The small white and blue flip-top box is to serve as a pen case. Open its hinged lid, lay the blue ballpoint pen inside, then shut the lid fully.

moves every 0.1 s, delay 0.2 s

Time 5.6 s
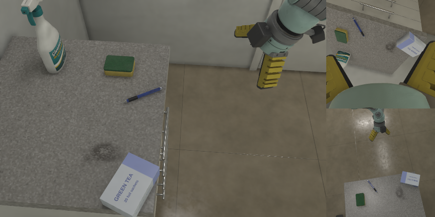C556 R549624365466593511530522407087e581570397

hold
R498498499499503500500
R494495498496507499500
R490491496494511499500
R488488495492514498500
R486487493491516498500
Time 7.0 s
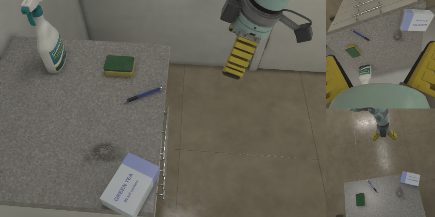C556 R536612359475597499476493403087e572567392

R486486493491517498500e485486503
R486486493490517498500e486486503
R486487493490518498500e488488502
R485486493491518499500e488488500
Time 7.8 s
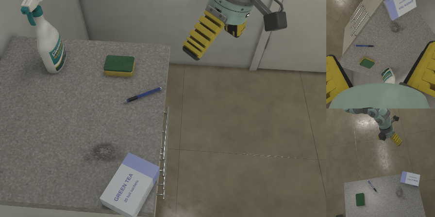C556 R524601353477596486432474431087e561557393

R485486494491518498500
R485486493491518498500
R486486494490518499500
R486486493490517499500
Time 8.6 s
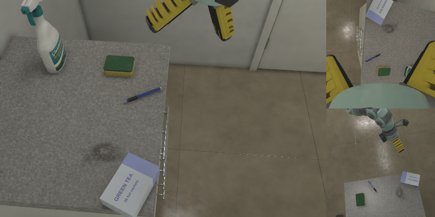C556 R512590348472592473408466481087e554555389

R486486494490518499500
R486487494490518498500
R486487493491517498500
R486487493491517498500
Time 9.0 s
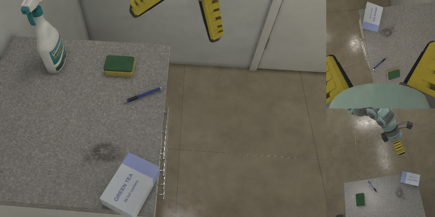C556 R506584345467589469406468510087e552553386

R486487494491516499500
R489489495493513499500
R492492496495510499500
R495496498497507499500
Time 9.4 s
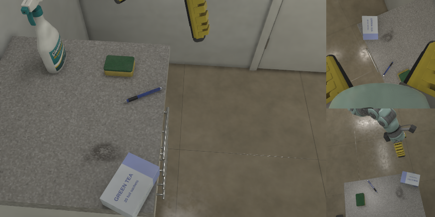C556 R500579342461586466410474535087e549551383

R498498499498503500500
hold
hold
hold
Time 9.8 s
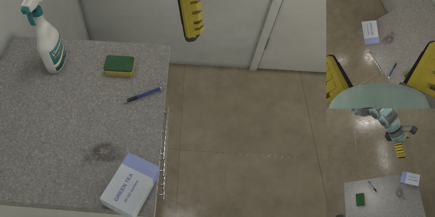C556 R499577341460585466413476543087e548550382

R500501500
R500503500e500503500
R500507500e500506500
R500510500e499510501
R500513500e499514500
R500517500e500517500
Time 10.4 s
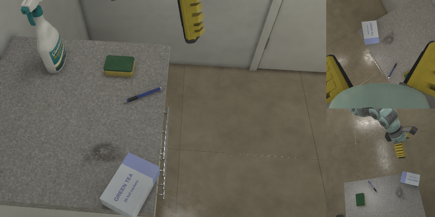C556 R499579341460585466413476543087e548552382

R500520500e501519500
R500524500e501522500
R500526500e501524500
R500524500e501523500
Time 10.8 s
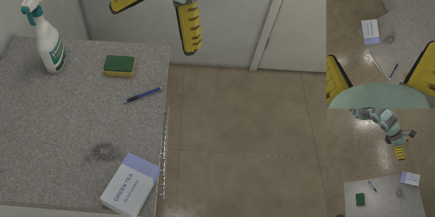C556 R499585341460585466413476543087e548558382

R500521500e500521500
R500521500e500521500
R500520500e500520500
R501520500e500520500
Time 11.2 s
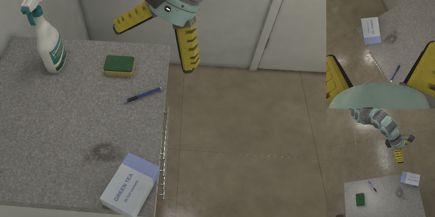C556 R499595341460585466413476543087e549568382

R500519500e500520500
R500521500e500521500
R500520500e499520500
R500522500e500521500
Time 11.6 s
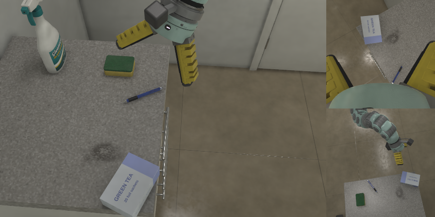C556 R499604341460585466413476543087e549576382

R500521500e500521500
R500520500e500521499
R500520500e500520500
R500519500e500519500
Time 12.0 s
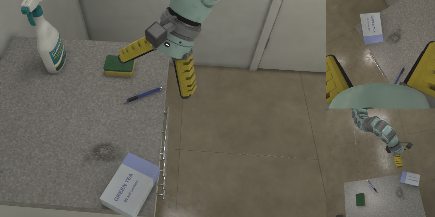C556 R499612341460585466413476543087e549585382

R500519500e500519500
R500519500e500520500
R500521500e500521500
R500521500e500521500
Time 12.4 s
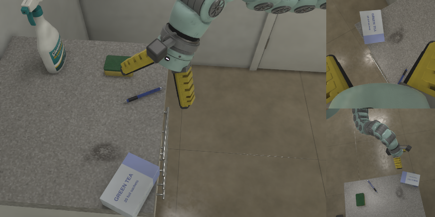C556 R499620341460585466413476543087e549593382

R500521500e500520500
R500519500e500519500
R500519500e500519500
R500518500e499519500
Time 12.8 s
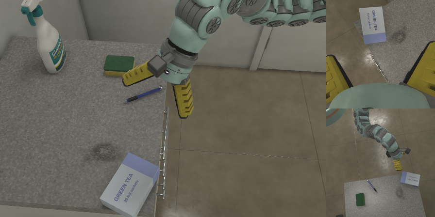C556 R499629341460585466413476543087e549601382

R500521500e500521500
R500521500e500521500
R500521500e500521500
R500520500e500520500
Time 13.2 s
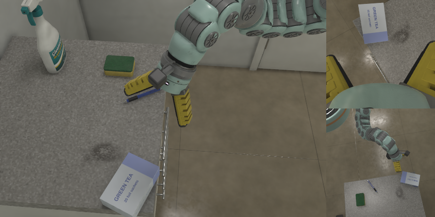C556 R499637341460585466413476543087e549610382

R500520500e500520500
R500519500e500520500
R500521500e500521500
R500520500e500520500
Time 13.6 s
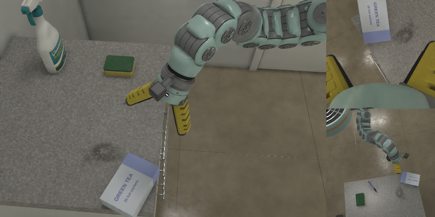C556 R499645341460585466413476543087e549618382

R500520500e500520500
R500520500e500520500
R500521500e500520500
R500520500e500520500
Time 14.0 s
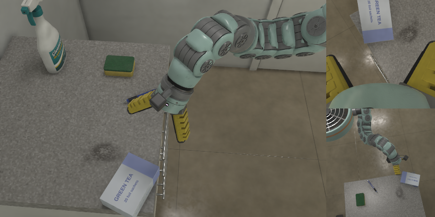C556 R499654341460585466413476543087e549626382

R500520499e500520500
R500520500e500520500
R500519500e500520500
R500520500e500521500
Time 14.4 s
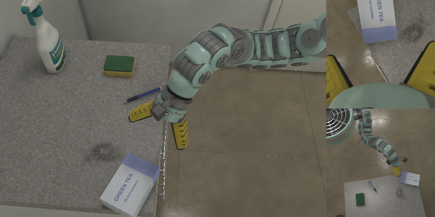C556 R499662341460585466413476543087e549635382

R500521500e500521500
R500520500e500520500
R500517500e499518500
R500513500e498516500
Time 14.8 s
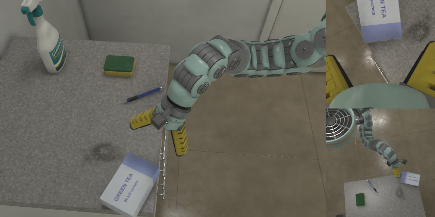C556 R499671341460585466413476543087e549643382

R500510500e499512500
R500506500e500507500
R500503500
hold
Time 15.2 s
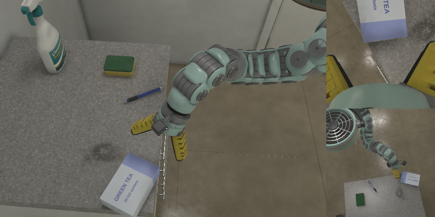C556 R499676341460585466413476543087e548650382

hold
hold
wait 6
R494507492500500501500
R488514482499500502500
